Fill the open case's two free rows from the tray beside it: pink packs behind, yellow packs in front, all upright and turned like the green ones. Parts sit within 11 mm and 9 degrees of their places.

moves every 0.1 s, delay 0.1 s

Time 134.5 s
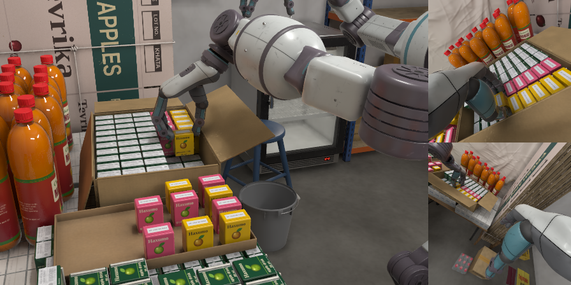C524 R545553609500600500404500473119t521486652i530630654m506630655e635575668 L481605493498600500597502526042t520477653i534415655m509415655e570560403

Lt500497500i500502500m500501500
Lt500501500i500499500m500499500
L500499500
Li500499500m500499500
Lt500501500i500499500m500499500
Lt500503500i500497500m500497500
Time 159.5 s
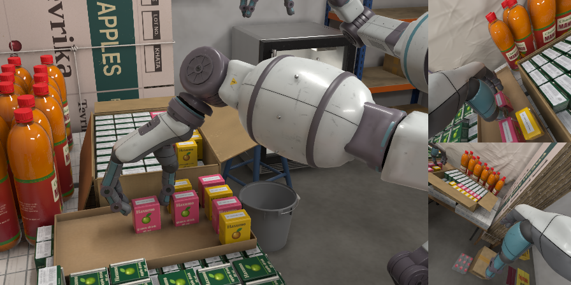C524 R545553609500600500404500473119t521486652i530630654m506630655e635576668 L470609422497600499595503531048t521479653i533410655m509411655e592567367

Li500505500m500506500
Li500505500m500506500
Lt500498500i501500500m500501499
Lt500493499i500500499m500501499
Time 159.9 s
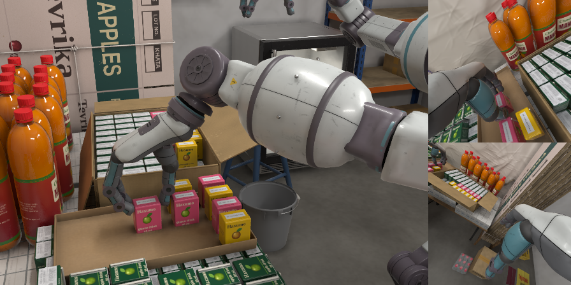C524 R545553609500600500404500473119t521486652i530630654m506630655e635576668 L470609422497600499595503531044t521479654i534414654m509414655e592567367

L500500500t501489498i500501499m500503498
Lt501488498i499504499m500505498
Lt501490499m499506498
Lt500491499i499505499
hold
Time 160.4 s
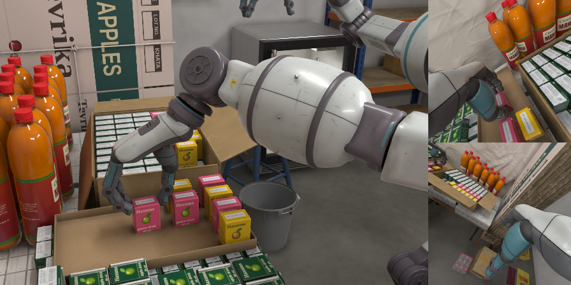C524 R545553609500600500404500473119t521486652i530630654m506630655e635576668 L470609422497600499595503531042t522477653i533414654m509415654e592567367

hold
L500490500e499492501
L500479500e500487501
L500467500e498484503
L500462502e497482505
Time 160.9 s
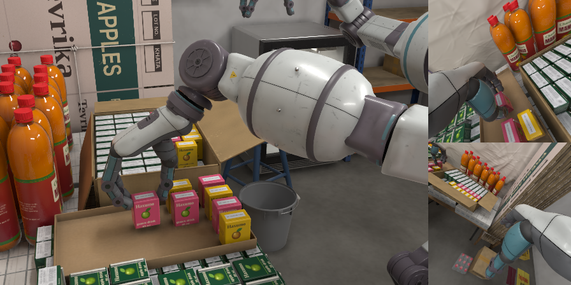C524 R544553609500600500404500473119t521486652i530630654m506630655e635576668 L470605422497600499595503531042t521477653i533414654m509415654e592564367

L501464512500500502500e498482505
L503470524499501504500
L505483536498501505500
L505492544498501505500
